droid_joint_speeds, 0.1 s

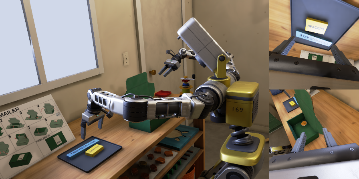R joints 124 72 -109 101 -44 55 -44, 482 -231 266, 39 73 -56, 89 -45 4, 50. L joints 115 63 -114 84 -85 72 -158, 535 407 122, 31 1 -95, -5 100 0, 108. Torso joints 342. Base. Camera -277 1074 622, 59 -76 -29, -80 -59 -10

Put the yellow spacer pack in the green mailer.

[0.00, -0.01, 0.00, 0.00, 0.00, -0.01, 0.00, 0.55, -0.37, 0.04, -0.06, 0.06, -0.16, -0.40, 0.12, 0.02, 0.001, 0.000, 0.000, 0.00]
